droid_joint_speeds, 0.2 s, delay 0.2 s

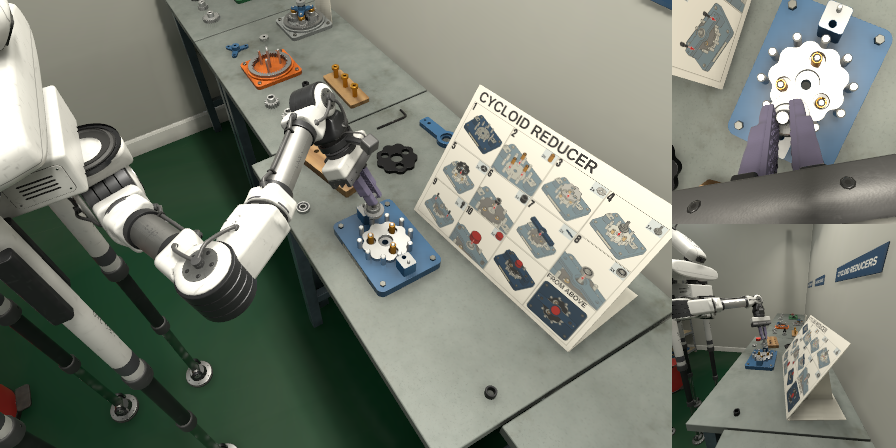R joints 74 99 -80 123 74 -98 -83, 697 -163 124, 31 -37 -88, -77 -64 0, 11. Torso joints 595. Base. Camera 411 -754 846, 21 60 -77, 90 -42 -9

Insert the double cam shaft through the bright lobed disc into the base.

[0.03, -0.02, -0.08, -0.04, -0.06, 0.04, 0.05, 1.00, -0.001, 0.000, 0.000, 0.00]
